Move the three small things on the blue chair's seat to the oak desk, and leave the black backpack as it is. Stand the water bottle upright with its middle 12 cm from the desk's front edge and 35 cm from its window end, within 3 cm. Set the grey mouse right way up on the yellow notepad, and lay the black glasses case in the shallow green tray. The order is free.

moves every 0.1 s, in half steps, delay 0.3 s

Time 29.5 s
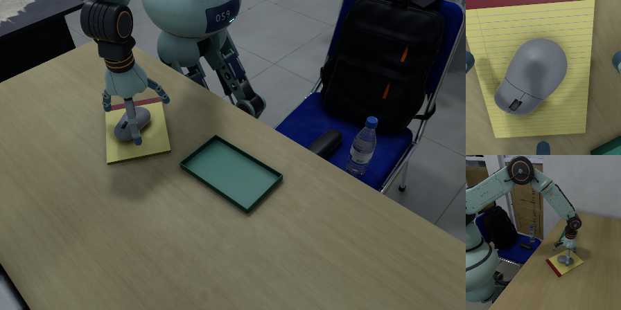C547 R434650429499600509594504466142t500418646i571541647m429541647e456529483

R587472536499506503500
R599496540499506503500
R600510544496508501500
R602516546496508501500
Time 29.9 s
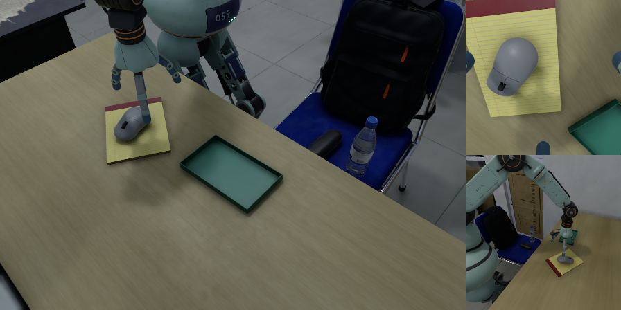C547 R445637433498600507593504462142t500418646i571541647m429541647e462517489

R600516546496508501500
R600516546496508499500
R600518546495508497500
R600520544495508497500
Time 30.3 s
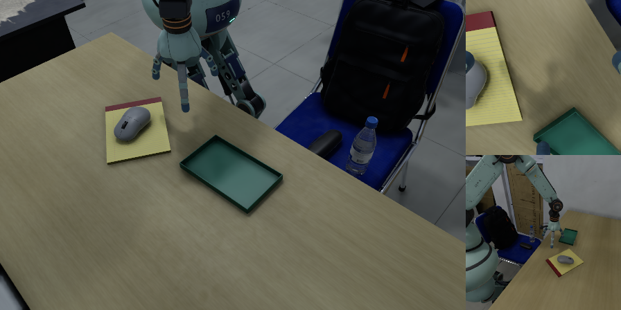C547 R467639442496600504590505457142t500418646i571541647m429541647e475511495

R598522545493506498500
R598526545492506496500
R598528545494508495500
R595534542494508495500
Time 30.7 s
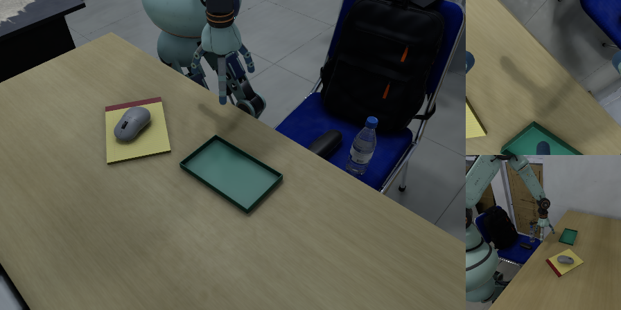C547 R486642450497600500588503452142t500418646i571541647m429541647e486508499

R593540542494508494500
R593546542496508493500
R588550541496506493500
R586556540495506491500
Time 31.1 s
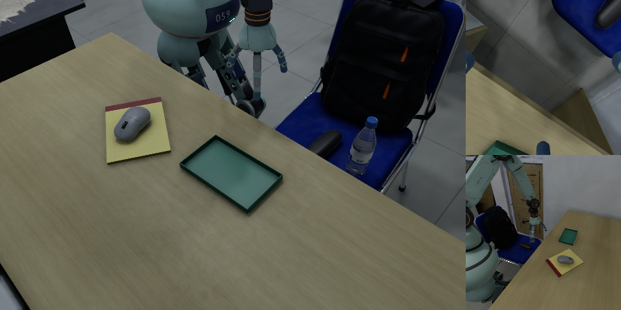C547 R510650461499600494585498447142t500418646i571541647m429541647e498509502

R583562539495508491500
R578570536498508492500
R575576533498506492500
R570582530495506491500
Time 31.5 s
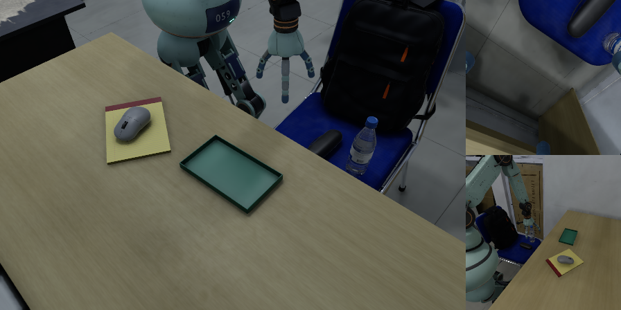C547 R529661469504599491581492442142t500418646i571541647m429541647e510516502

R566586530495508491500
R563586528498508492500
R563588526498506492500
R559588521498506492500
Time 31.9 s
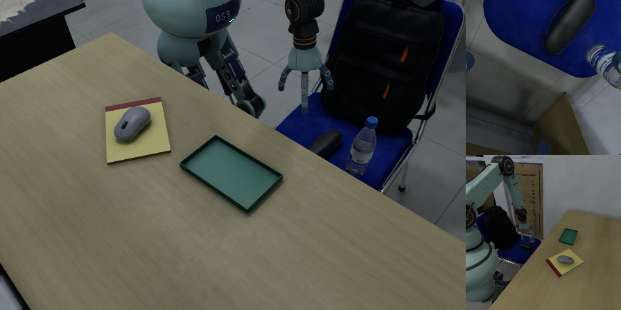C547 R544678476509599488578486439142t500418646i571541647m429541647e524530501

R552588517498506492500
R543586512500506492500
R533578506
R523568499499502496500
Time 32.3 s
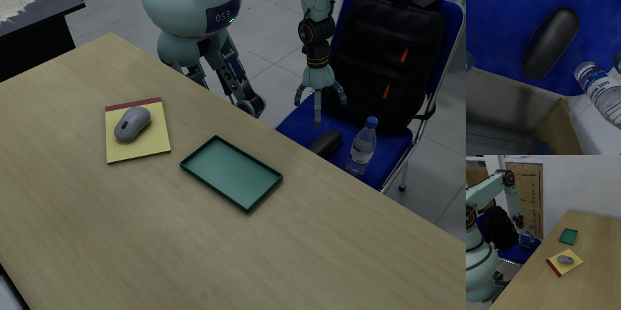C547 R557697481513598486573481435142t500418646i571541647m429541647e535548501

R515560495499502496500
R509540495
R504518499
hold
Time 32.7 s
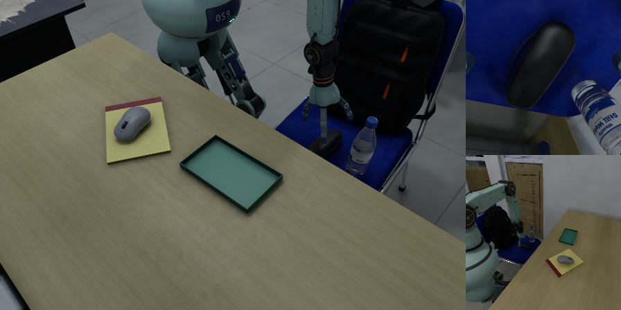C547 R564714482516598485571478433142t500418646i571541647m429541647e540566502

hold
R499502498t500501500i499499500m501500500
R502522487t500513500i490494500m510494500
R504542478i490494500
R506550479500502500500t500511500i491495500m509495500
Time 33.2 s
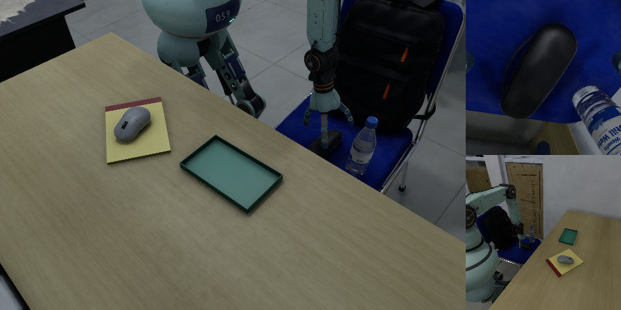C547 R565718482517597485570478433142t500418646i571541647m429541647e541571502

R507548483t500507500i491495499m509495499
R505542490t500505500i491495500m509495500
R505532494t500505500i490495500m509495500
R503518497t500505500i490494500m510494500
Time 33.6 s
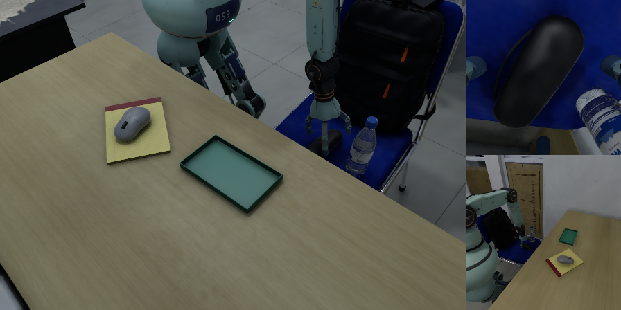C547 R566725478516598485570478432124t500431647i561535647m439535647e540579501

Rt500507500i490494500m510494500
R502506499t500509501i496498500m508495500
Rt500511500i496498500m504498500
Rt500512501i497498500m502499500
